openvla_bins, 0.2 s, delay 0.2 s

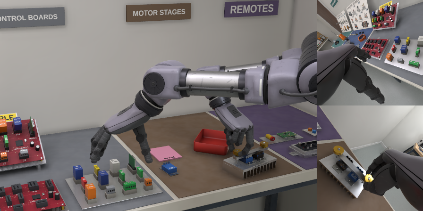R 231 128 1345, -2 95 31, 76 22 -61, 19, tips 15 29 124, 22 63 125, 5 63 125, -12 43 56, -28 40 51. L -81 116 1060, -2 95 32, 99 7 -15, 96, tips 15 12 123, 26 -105 124, 5 -106 125, -16 -106 122, -40 -102 103. Base. Camera 1483, 2 -95 -32

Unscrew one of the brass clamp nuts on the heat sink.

128 128 128 128 128 128 65 128 126 128 128 130 128 128 130 128 128 128 128 128 128 128 128 128 128 128 128 128 255 128 128 128 128 128 128 128 128 128 128 128 128 128 128 128 128 128 128
